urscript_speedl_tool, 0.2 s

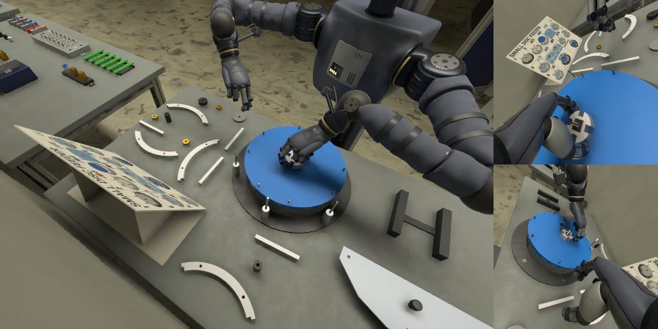R -11 469 621, 0 100 0, 39 0 -92, 58, tips 15 10 124, 24 83 125, 6 83 125, -10 40 66, -21 39 60. L 161 539 433, 0 100 0, 98 0 22, 62, tips 14 -9 124, 24 -87 126, 6 -86 126, -10 -43 56, -22 -42 51. Base. Camera 641, 1 80 60, 100 -1 0

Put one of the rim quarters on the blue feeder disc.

speedl(in_tool([0.000, 0.000, 0.000, 0.00, 0.00, 0.00]), a=5) # right
rq_move(101) # right
set_thumb([0.000, 0.000, 0.000]) # right
set_index([0.000, 0.000, 0.000]) # right
set_middle([0.000, 0.000, 0.000]) # right
set_ring([0.000, 0.000, 0.000]) # right
set_little([0.000, 0.000, 0.000]) # right
speedl(in_tool([0.000, 0.000, 0.000, 0.00, 0.00, 0.00]), a=5) # left
rq_move(63) # left
set_thumb([0.000, 0.014, 0.000]) # left
set_index([0.000, -0.005, 0.000]) # left
set_middle([0.000, -0.008, 0.000]) # left
set_ring([0.000, 0.007, 0.020]) # left
set_little([0.001, 0.006, 0.017]) # left
set_base([0.000, 0.000, 0.00])
